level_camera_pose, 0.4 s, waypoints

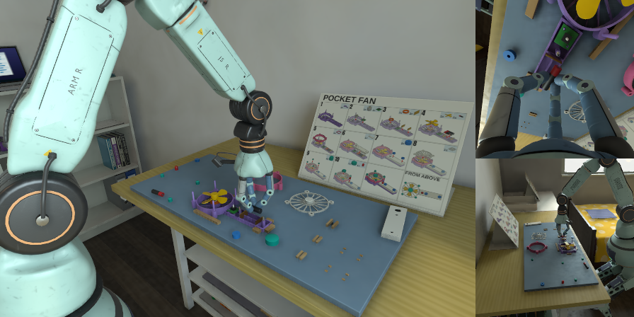R 19 381 645, 0 100 1, 68 0 74, 7, tips 0 -19 147, 6 5 146, -6 5 146. Base. Camera 441, -2 37 93, 100 6 0
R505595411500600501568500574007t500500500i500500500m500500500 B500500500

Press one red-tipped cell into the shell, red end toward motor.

R505598411500600500568499574000t500510495i490493493m510493493
